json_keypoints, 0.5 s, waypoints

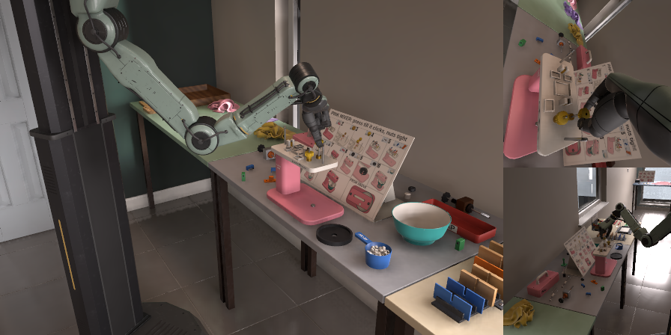R 573 385 1055, 25 9 -96, -35 93 0, 10, tips 20 36 149, 21 77 150, 9 54 75, -13 52 67. Base. Camera 1115 -917 1549, -48 79 -39, 86 51 -3
{"arm": {"points": [543.3, 373.5, 1170.8, 578.5, 370.7, 1055.1, 567.7, 399.1, 1055.1], "thumb": [19.8, 35.8, 148.5], "index": [20.6, 76.8, 149.5], "middle": [8.6, 53.9, 75.5], "ring": [-13.4, 52.0, 67.4]}, "base": [0.0, 0.0, 0.000]}

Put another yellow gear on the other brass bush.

{"arm": {"points": [542.7, 373.4, 1162.1, 576.1, 375.4, 1046.4, 569.0, 394.1, 1046.5], "thumb": [21.8, 50.8, 144.6], "index": [22.5, 63.4, 145.3], "middle": [8.6, 53.1, 76.0], "ring": [-13.3, 52.1, 67.4]}}
